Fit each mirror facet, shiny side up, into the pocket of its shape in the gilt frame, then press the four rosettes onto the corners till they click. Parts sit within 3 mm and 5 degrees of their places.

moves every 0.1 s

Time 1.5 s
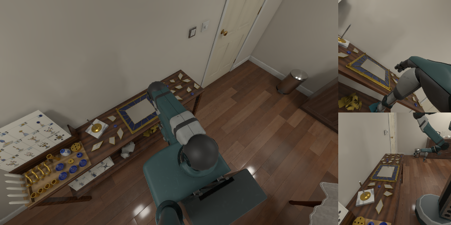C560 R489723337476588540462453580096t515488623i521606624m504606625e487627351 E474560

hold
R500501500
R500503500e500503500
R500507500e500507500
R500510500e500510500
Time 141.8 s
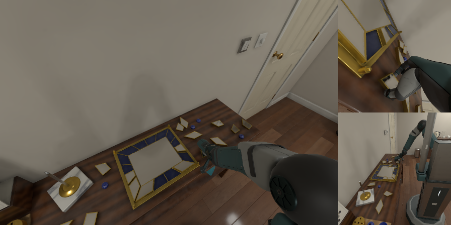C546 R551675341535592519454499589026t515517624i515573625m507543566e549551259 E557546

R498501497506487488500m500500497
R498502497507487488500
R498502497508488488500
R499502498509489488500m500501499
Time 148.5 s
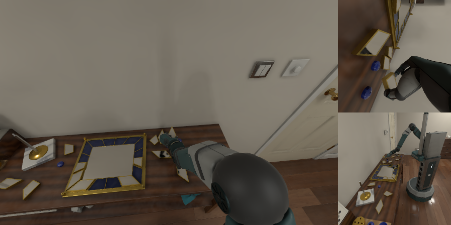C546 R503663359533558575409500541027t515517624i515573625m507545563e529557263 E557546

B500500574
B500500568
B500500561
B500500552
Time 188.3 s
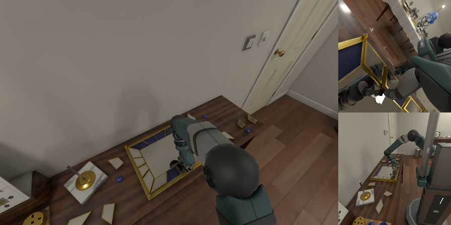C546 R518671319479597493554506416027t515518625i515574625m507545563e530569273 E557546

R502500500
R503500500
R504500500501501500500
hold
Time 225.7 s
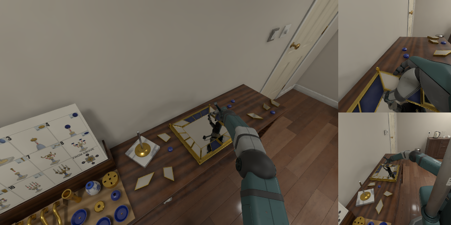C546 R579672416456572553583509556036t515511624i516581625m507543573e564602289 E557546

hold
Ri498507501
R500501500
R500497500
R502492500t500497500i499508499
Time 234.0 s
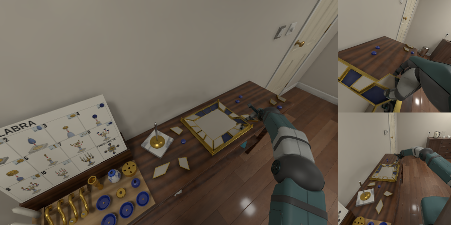C546 R629663394475591535582500558026t515517624i516573625m507544563e583593280 E557546

R494499500501501502500
R488500501501502503500
R482501502501503505500
R481504503501503505500t502512498m500501499
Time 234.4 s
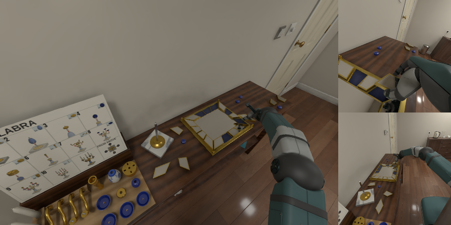C546 R625663395473589536583502556026t515517624i516573625m507544563e581591280 E557546

R487505502501502504500
R493504501
hold
R499500500
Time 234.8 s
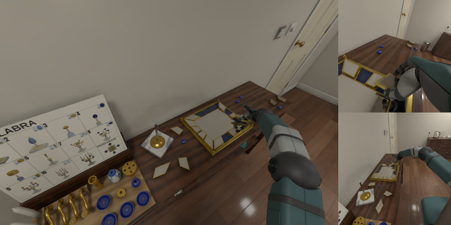C546 R620665396470588538584506554027t516518624i515573625m507545563e580591281 E557546

hold
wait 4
R501503499499500500500
R502507499498499500500
R502511499
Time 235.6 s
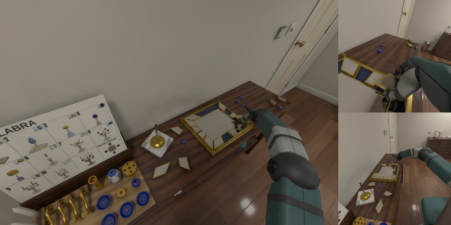C546 R620667396470588536584506554027t516518624i515573625m507545563e580592281 E557546

R500514499
R499510501
R498506502500499500500
R498504501
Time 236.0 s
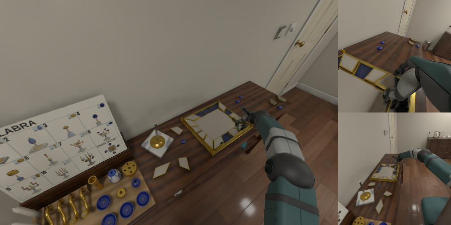C546 R620671396470589535583506555027t516518624i515573625m507545563e581595282 E557546

R499503500
R501501499500500500500
R502501498
R503501498
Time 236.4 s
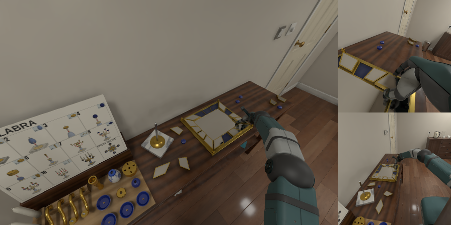C546 R620672396470589535583506555027t516518624i516573625m507545563e581595282 E557546

R503501498500501500500
R503501498
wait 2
R500500500t499509499i500492499
Rt500503500i500497500
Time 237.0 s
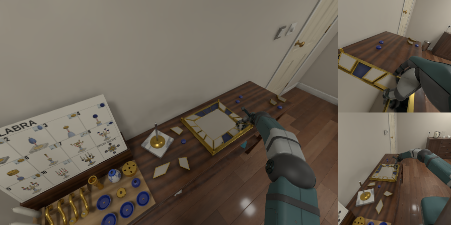C546 R621672395470588536584506554027t517517624i516573625m507545563e581595282 E557546

Rt500499500i500501500
Rt500497500i500503500
Rt500495500i500505500
Rt500495500i500508500m500499505
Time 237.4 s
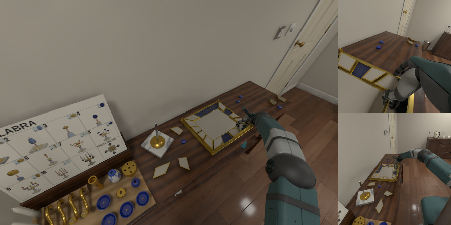C546 R621672395470589536584506554033t516513624i516577626m507545563e581595282 E557546

Rt499496500m500498507
Rt499500500i500503500m500499508
Rm500500506
Rm500500505
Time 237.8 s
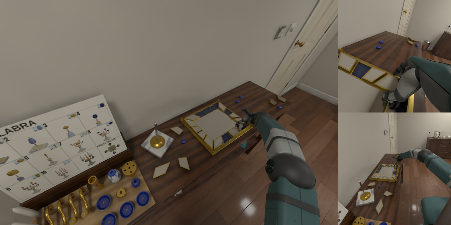C546 R621672395470589536584506554036t516512624i516581626m507544572e581595282 E557546

hold
hold
R500495500
R499489500500500500500t500497500i500503500
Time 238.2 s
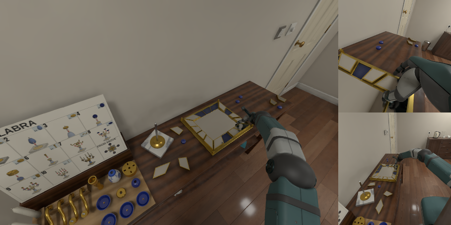C546 R621671395470589536584506554035t516512624i516581626m507543574e581595282 E557546

R493483498
R485482496502499500500
R472486494504499501500
R460493491504498502500
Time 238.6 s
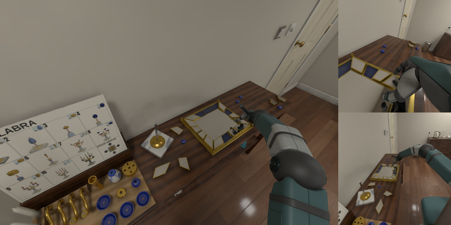C546 R614665394469587538583505555039t515509624i516584626m507543574e578585280 E557546

R451498489505498502500
R448501488506497502500
R446502488506497503500
R446502489506497503500
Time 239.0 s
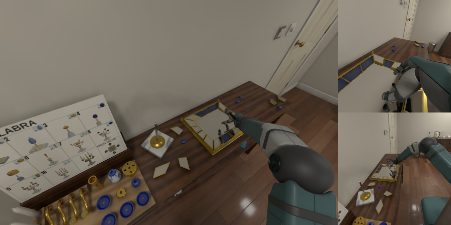C546 R590664389464582545581502559039t515509624i516584626m507543574e569573276 E557546

R445502489506496503500
R445502489505496503500
R445502488505496504500
R446502489505496504500
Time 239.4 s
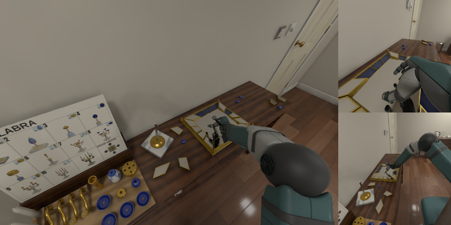C546 R567665384458576550577501564039t515509624i516584626m507543574e560567274 E557546

R446503489505495504500
R445502489506495504500
R445502489506495505500
R445503489505494505500
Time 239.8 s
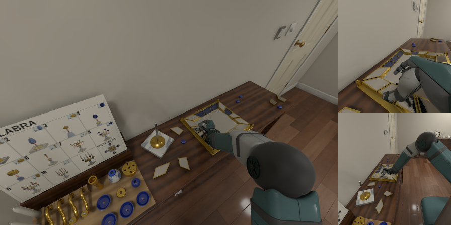C546 R544666379449568552572500570039t515509624i516584626m507543574e551565273 E557546

R445503489505494505500
R447503489505494505500
R455504491504495505500
R464506493503496504500
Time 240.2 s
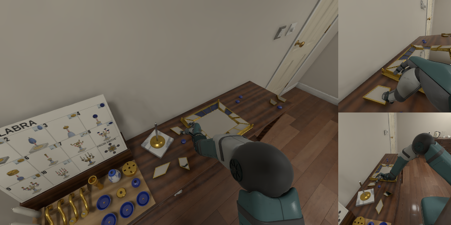C546 R524667375441561552566500575039t515509624i516584626m507543574e543566273 E557546

R477507495
R489506497501499501500
R496503499
R498501500500500500500
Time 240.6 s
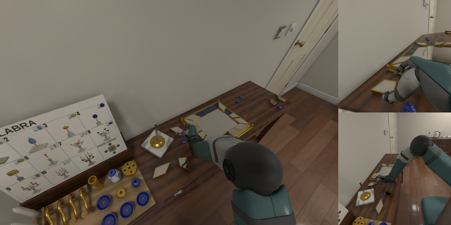C546 R519669374439560552564500576039t515509624i516584626m507543574e540567275 E557546

hold
hold
hold
R495502504500499500500
R489504508
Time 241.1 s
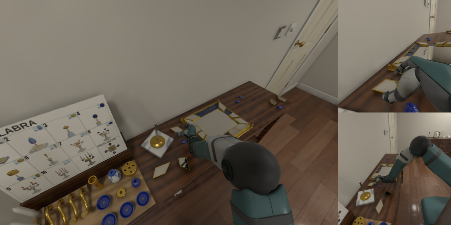C546 R518669375438560551564500577039t515509624i516584626m507543574e540568275 E557546

R488509510500498500500
R490512508t500506500i500496500
R494512504
R498509502i500495500
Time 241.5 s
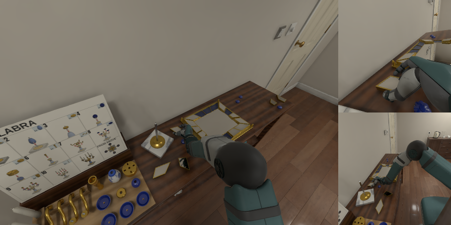C546 R514674378437560550562500578034t515513624i516581626m507543574e538573278 E557546

R500505500500500500500t500504500i500495500
Rt500503500i500495500
Rt500503500i500495500
Rt500504500i500495500
Rt500504500i500499500
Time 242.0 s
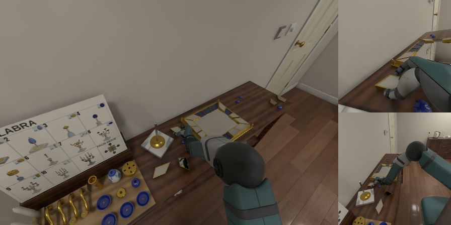C546 R514675378437560550562500578027t515517625i516575626m507543574e538574279 E557546

Rt500503499i500497499
Rt500506499i500493499m500500498
Rt501509499i501488498m500500497
Rm500500497
Rt501511498i501489498m500500497
Rm500500497
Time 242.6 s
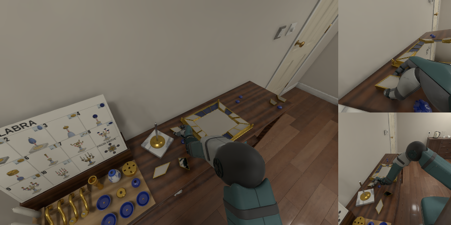C546 R514675378437560550562500578026t515518624i515574625m507543570e538574279 E557546

Rm500500497
Rm500500497
R500499500499499498500
R500499500497498495500m500500497
R500498501494496492500
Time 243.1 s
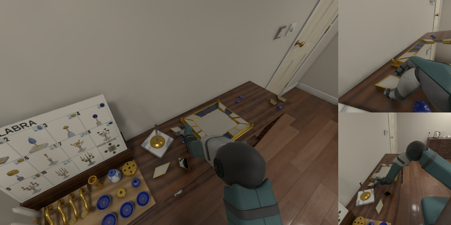C546 R514675378438563548561500579026t515518624i515574625m507543566e538573278 E557546

R499498502492494489500
R499498502491492487500m500501498
R498498502491491486500
R498498502492490486500
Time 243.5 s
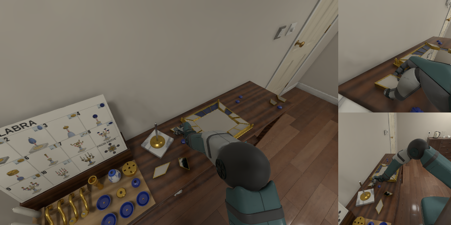C546 R514675379447578532552500586026t516518624i515574625m507544564e538571277 E557546

R498498502493489486500
R498498502494488486500
R498499502494488487500
R498499502495487487500t499511498m500501499
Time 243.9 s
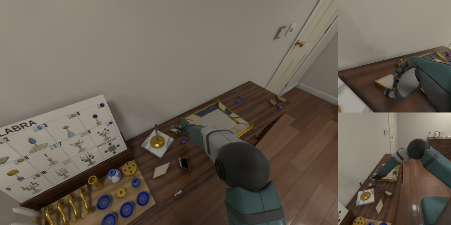C546 R513675379460590516536499593026t516518624i515574625m507544563e537571277 E557546

R498499501496486487500
R498499501497486488500
R498499501498486488500
R498499501498486488500
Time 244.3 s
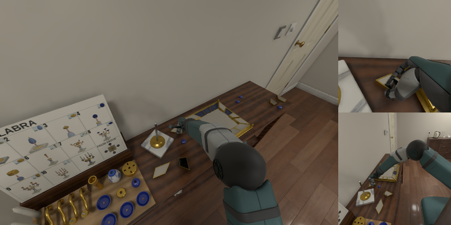C546 R513675379475597505515499599026t515518624i515574625m507545563e537572277 E557546

R497500501499485488500
R497500500500485489500
R498500500500485489500
R498499500501485489500
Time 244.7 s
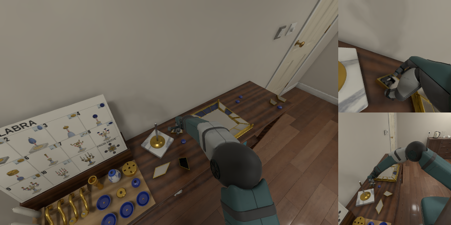C546 R513675379492600500493499600026t515518624i515574625m507545563e536574278 E557546

R498500499502485489500
R498500499502485489500
R497500499503485489500
R497500499504485490500
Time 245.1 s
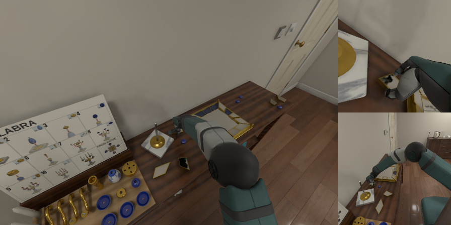C546 R512675379508600503470499595026t515518624i515574625m507545563e534574278 E557546

R498500499504485490500
R499500498504485490500
R498500498505485490500
R498500498506485490500
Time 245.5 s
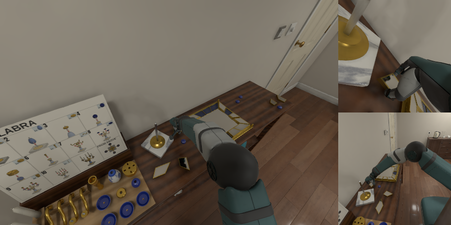C546 R512675379522597513449499586026t515518624i515574625m507545563e533573277 E557546

R499500498507486490500
R500495498506488491500
R500489497505491493500
R502482493
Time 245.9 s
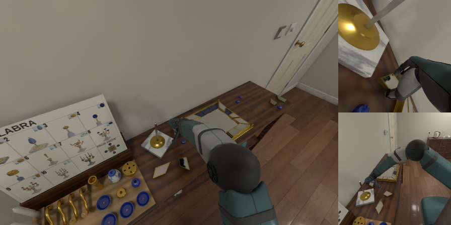C546 R512673378530592525436500577026t514518624i515574625m507545563e533570275 E557546

R506478486
R512481474499503502500
R517486463497506504500
R521490456495508505500
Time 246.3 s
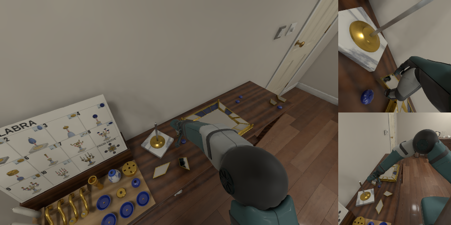C546 R516665368530592525437499578026t514518624i515574625m507545563e536560267 E557546

R522492453495509505500
R517493452495508505500
R508493452494507504500
R496493453494504504500
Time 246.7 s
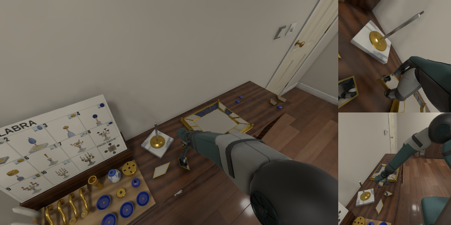C546 R523662347526595516446500584026t514518624i515574625m507545563e539548255 E557546

R486493453495502504500
R479493454495501504500t502511499
R476494455494500504500
R478497461495499503500
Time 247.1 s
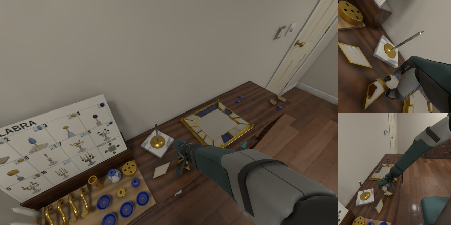C546 R515659327520598509447503585026t515518624i515574625m507545563e539541242 E557546

R482501469496499503500
R488503481
R494504492498500501500
R497503497
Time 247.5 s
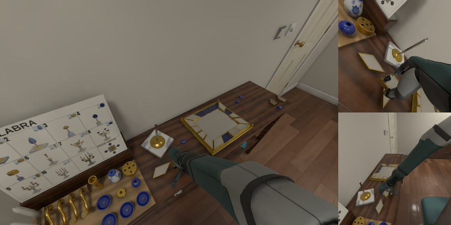C546 R510660318517598506446505584026t515518624i515574625m507545563e538540238 E557546

hold
hold
hold
hold
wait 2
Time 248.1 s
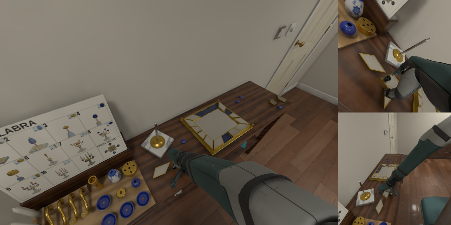C546 R509660318517598505446505584026t515518624i515574625m507545563e538540238 E557546

B502500500
B509500500
B520500500
B531500500
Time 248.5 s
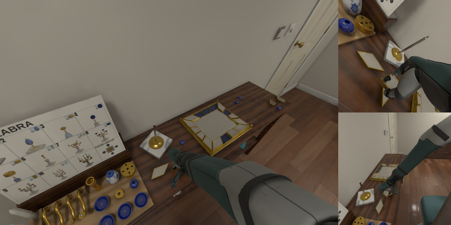C546 R510660318517598505447505584026t515518624i515574625m507545563e538540239 E557546

B541500500
B549500501
B556500501
Rt499511498 B561500501
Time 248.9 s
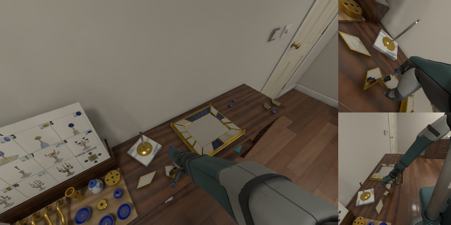C546 R510660318517598505447505584026t515518624i515574625m507545563e538540238 E557546

B565500500
B567500500
B568500501
B567500501
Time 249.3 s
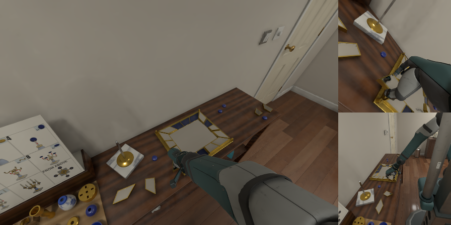C546 R509660318517598505446505584026t514518624i515574625m507545563e538540238 E557546

B563500501
Rt502511498 B558500500
B552500500
B545500500
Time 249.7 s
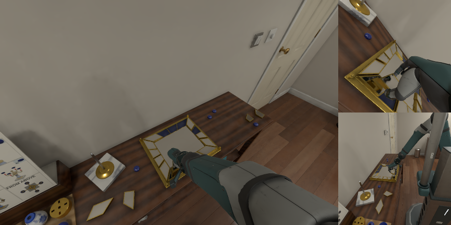C546 R509660318517598505446505584026t514518624i515574625m507545563e537540238 E557546

B535500500
B525500500
B514500500
hold
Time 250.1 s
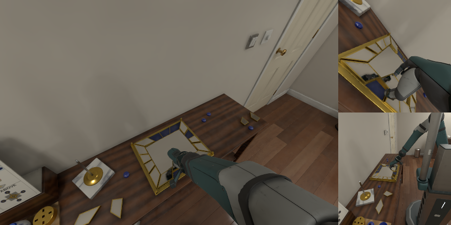C546 R509660317517598505446505584026t515518624i515574625m507545563e537540238 E557546

hold
hold
hold
R501502499
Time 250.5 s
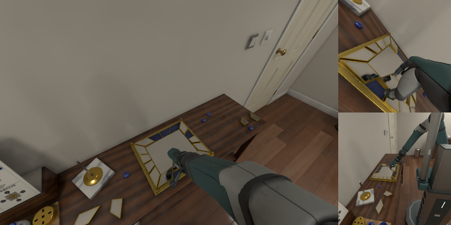C546 R509660318517598505446505584026t515518624i515574625m507545563e537540238 E557546

R501505498
R502507497
R503508497
R503507497
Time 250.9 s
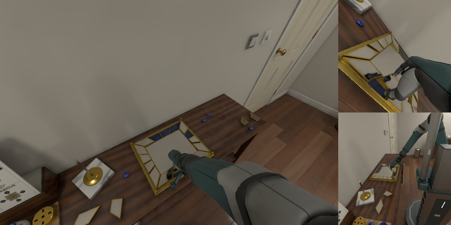C546 R510663317517598505447505584026t515518624i515574625m507545563e537540240 E557546

R502505497
R501503498
hold
hold
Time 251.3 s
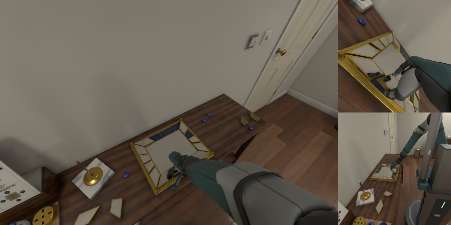C546 R511665316517598505447505584026t515518624i515574625m507545563e537541240 E557546

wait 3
R500499500500500500500
hold
hold
R500500500
R500501500
R499505499500498499500
R499509499501497499500
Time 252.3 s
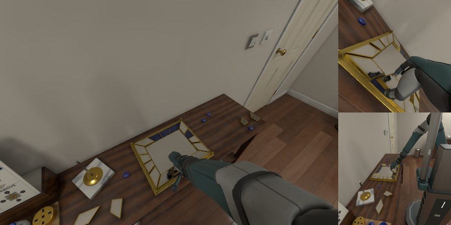C546 R510666316518598505446505584026t515518624i515574625m507545563e537541241 E557546

R499510499
R500510499
R500508499
R500506499
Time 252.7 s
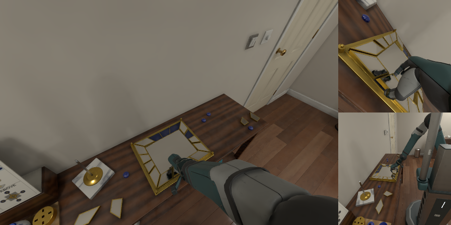C546 R510670315518598506445505583026t515518624i515574625m507545563e535543244 E557546

R500503498
R500503498
R500502500
R500501502
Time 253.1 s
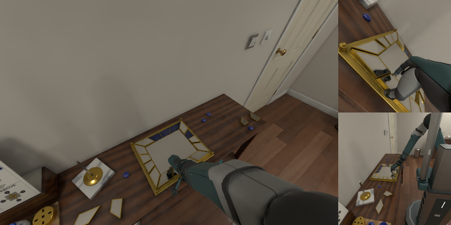C546 R510671315518598506445505583026t515518624i515574625m507545563e535543245 E557546

R501500502
R501500502
R501500502
R501501502
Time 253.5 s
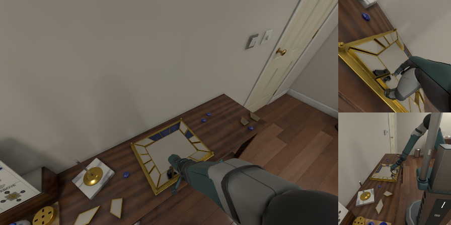C546 R510671316518598506445505583027t515518624i515574625m507545563e535543245 E557546

R500501501500500500500
R500501500t500509499i500493499
Rt500503500i500498500
Rt500499500i500501500
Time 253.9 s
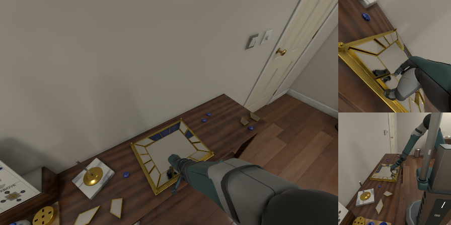C546 R510671316518598507445505583028t515516624i515573625m507545563e535544246 E557546

Rt500497500i500504500
Rt500496500i500506500
Rt500495500i500509500m500499505
Rt500497500i500509500m500498507
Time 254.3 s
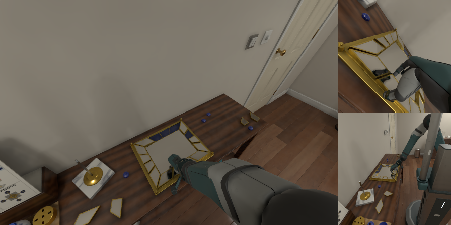C546 R510671316518598507445505583033t515513624i515577625m507545563e535544246 E557546

Rt500499500i500508500m500499508
Ri501506501m500499507
hold
hold
Ri500501500
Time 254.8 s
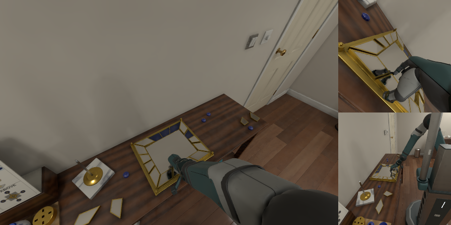C546 R510671316518598507445504583037t515512624i515584626m507543573e535543246 E557546

Rm499500501
R501501500
R501496500i501500500
R501490500t500498500i500502500
R505484503500502500500i500501500
